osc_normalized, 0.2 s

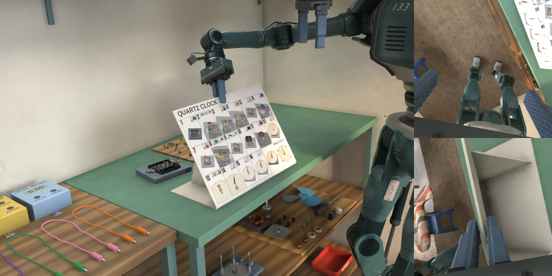R 585 -134 254, -2 54 -84, 58 -68 -45, 11. L 392 140 452, 0 0 -100, 0 -100 0, 110. Base. Camera 756 1162 571, -9 -94 -32, -99 11 -5

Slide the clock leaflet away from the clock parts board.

[0.000, 0.000, 0.000, 0.000, 0.000, 0.000, 0.85, 0.000, 0.000, 0.000, 0.000, 0.000, 0.000, -1.00, 0.000, 0.000, 0.000]
